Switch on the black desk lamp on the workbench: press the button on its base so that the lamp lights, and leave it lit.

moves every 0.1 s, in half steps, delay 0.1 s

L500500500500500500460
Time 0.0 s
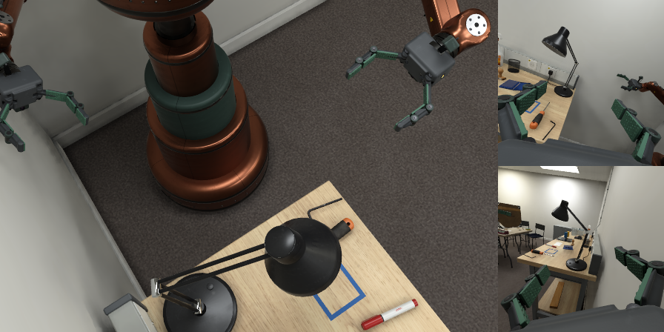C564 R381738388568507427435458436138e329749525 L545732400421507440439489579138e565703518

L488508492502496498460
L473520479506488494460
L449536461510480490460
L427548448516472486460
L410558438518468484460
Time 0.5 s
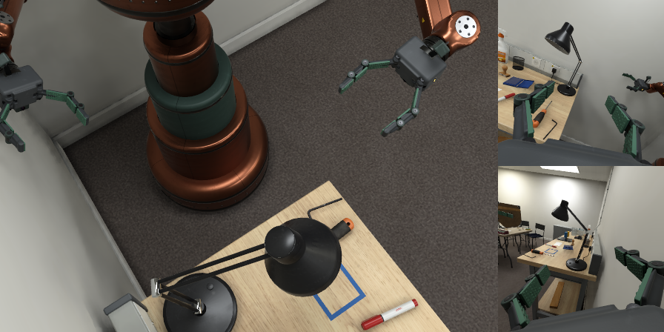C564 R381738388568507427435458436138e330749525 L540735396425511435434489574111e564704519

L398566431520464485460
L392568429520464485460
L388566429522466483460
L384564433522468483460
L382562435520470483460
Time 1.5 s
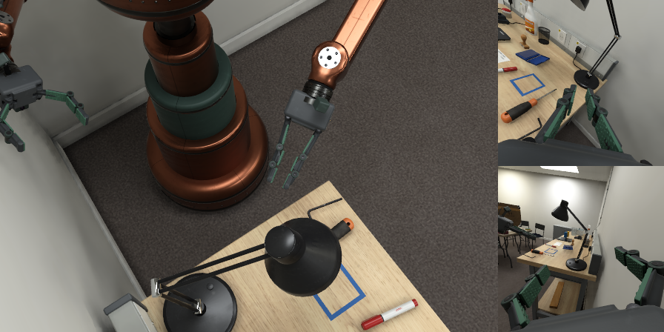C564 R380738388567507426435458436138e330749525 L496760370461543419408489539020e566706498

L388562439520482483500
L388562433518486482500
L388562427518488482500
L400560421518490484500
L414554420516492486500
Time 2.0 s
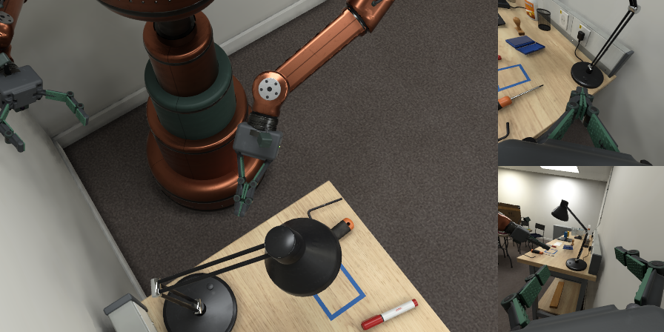C564 R381738388567507427435458436138e330749525 L474773357475556421404495527000e557709466

L438546426512494488500
L458536437510498492500
L477524457506498494500
L489512476
hold
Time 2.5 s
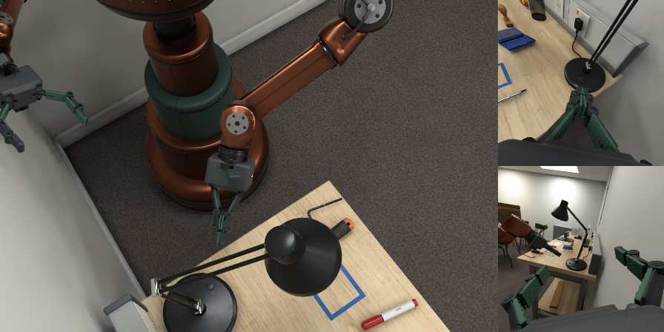C564 R380738388567507427435458436138e329749525 L464781344481563425403499523000e543715448

hold
hold
L495508480
L487518458500502502500
L480528437
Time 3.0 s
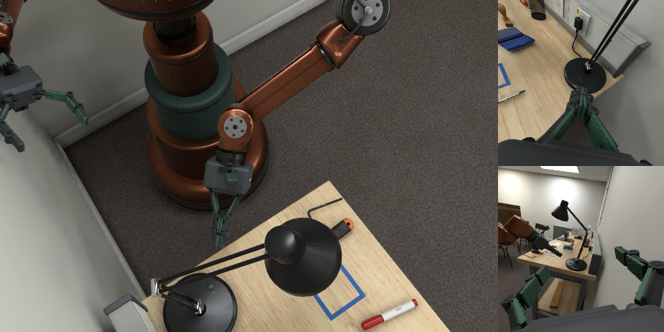C564 R380738388568507427435458436138e329749525 L463782342482563425403500523000e541715446

L478534427
L476540425
L478542425
L480538435
L483530450
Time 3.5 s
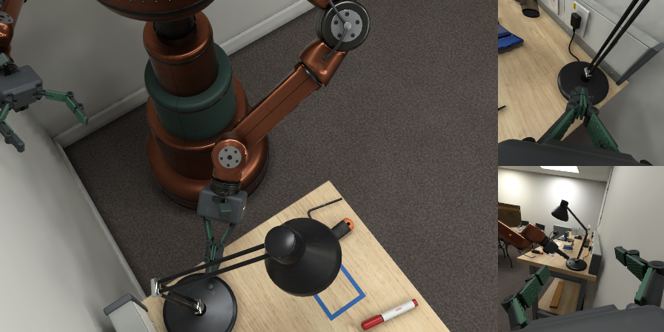C564 R380738388567507427435458436138e329749525 L459789328481563425403499524000e531718439

L489518470
hold
L500502496
hold
hold
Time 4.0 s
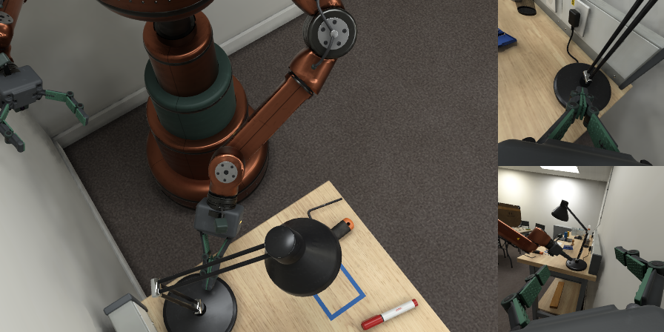C564 R380738388568507427435458436138e329749525 L457792323481563425403499524000e524720435

hold
L500504500500498498500
L500508500
L500514500
L500516498
L500516498
L500514500
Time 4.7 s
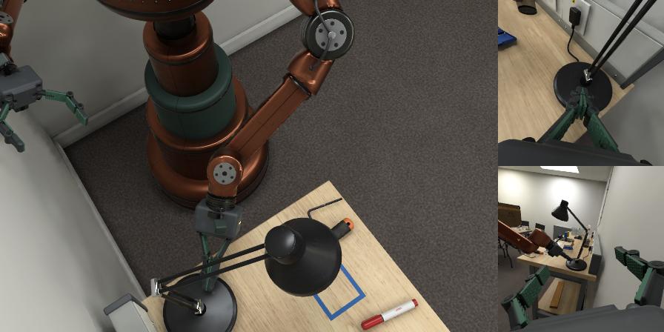C564 R380738388568507427435458436138e329749525 L457794323482563425403500523000e523721435

L500514500
L500516502
L500516500
L500518502
L500500500
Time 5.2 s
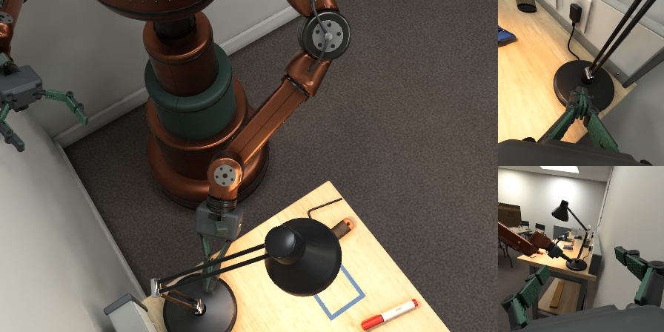C564 R380738388568507427435458436138e329749525 L457796322482563424403500523000e521722436

hold
hold
hold
hold
hold
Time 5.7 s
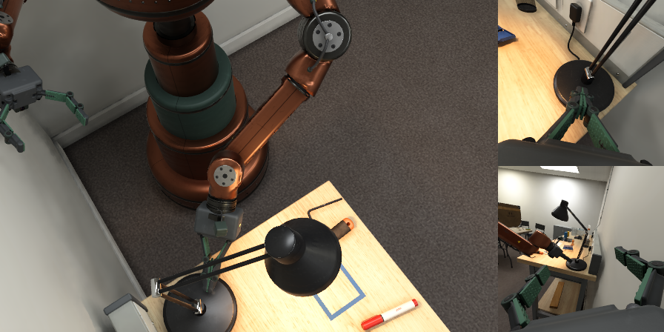C564 R380738388568507427435458436138e329749525 L457796322482563425403500523000e522722436

L502482506502500500500
L502466508
L502464508
hold
hold
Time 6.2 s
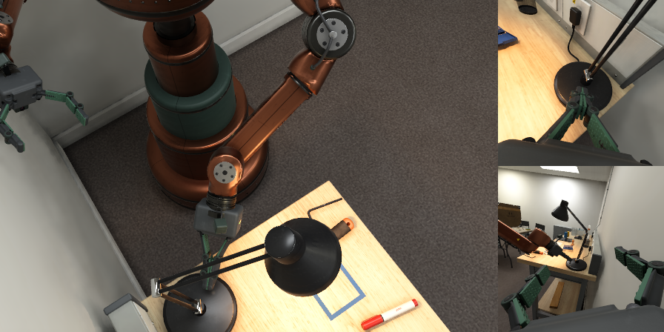C564 R380738388568507427435458436138e329749525 L457792323482564425403499523000e524720435

hold
L500498500
hold
L502496506500500500540
L507482526498500500540
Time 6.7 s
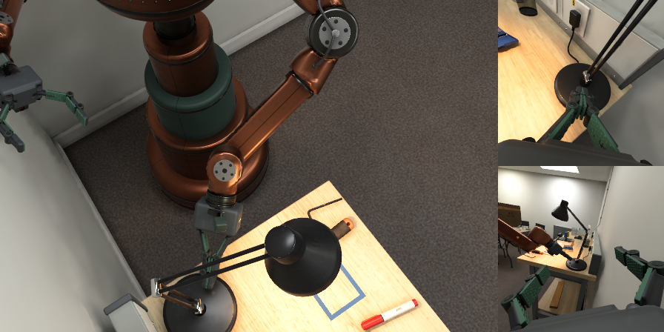C564 R380738388568507427435458436138e329749525 L457791323482564425403499523000e525719435

L513466552498500500540
L520448583498500500540
L525438605500500500540
L529434617500500500540
L531434623500500500540
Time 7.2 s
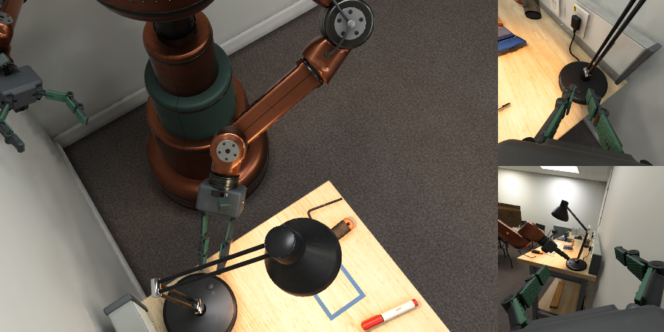C564 R380738388568507427435458436138e329749525 L460785334482563425403500523033e535716440

L529440619500500500540
L527448611500500500540
L521458593500500500540e553478553
L516470572500500500540
L509482544500500500540
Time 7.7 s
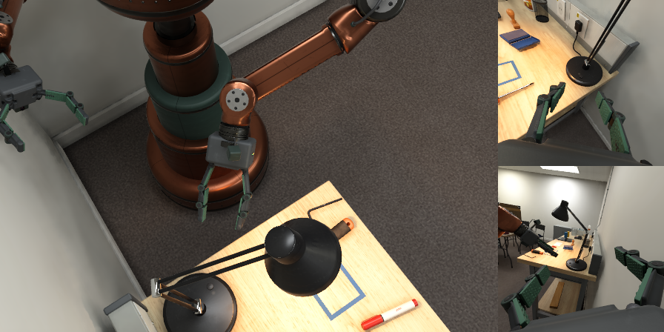C564 R380738388568507427435458436138e329749525 L466773356482563425403500523078e550709451

L505492522500500500540
L502496508500500500540
L500498502500500500534
hold
hold
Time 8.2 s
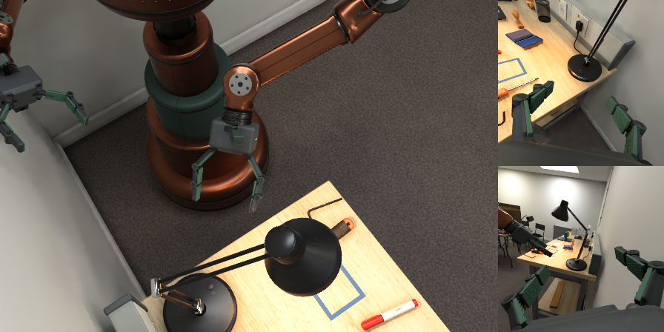C564 R380738388568507427435458436138e329749525 L467771362482563425403500523122e553708455

hold
L500500500
hold
hold
hold
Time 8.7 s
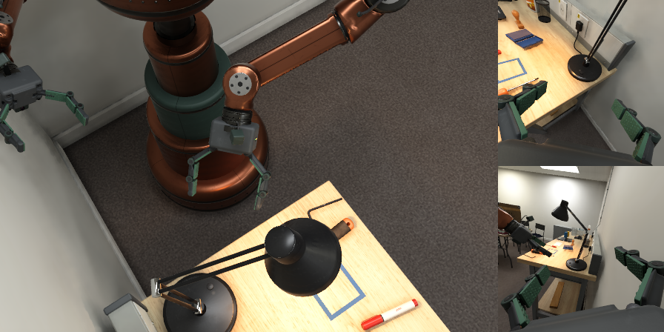C564 R380738388568507427435458436138e329749525 L467771362482563425403500523138e553708455

hold
hold
hold
hold
hold
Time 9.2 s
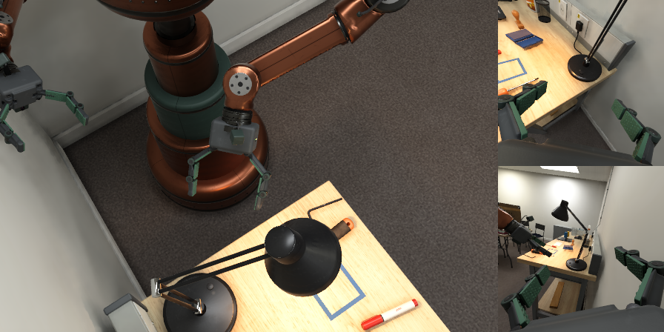C564 R380738388568507427435458436138e329749525 L467771362482563425403500523138e553708455

done
